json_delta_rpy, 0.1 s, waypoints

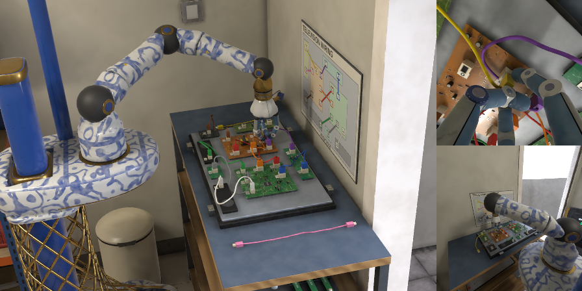R 599 62 60, 2 4 -100, 9 -100 -3, 13, tips 0 17 122, 14 4 150, -12 -1 148. Base. Camera 107 -1699 1053, 16 86 -49, 97 -22 -6

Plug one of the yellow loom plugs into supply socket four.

{"arm": {"position": {"x": 0.2, "y": 0.9, "z": -5.8}, "rotation": {"roll": 0.2, "pitch": 0.3, "yaw": 0.0}, "grip": 0.00, "thumb": {"thumb_x": 0.0, "thumb_y": -0.5, "thumb_z": 0.6}, "index": {"index_x": -12.4, "index_y": -2.9, "index_z": -5.0}, "middle": {"middle_x": 11.0, "middle_y": 1.2, "middle_z": -3.2}}, "base": {"forward": 0.0, "left": 0.1, "turn_left": 0.0}}
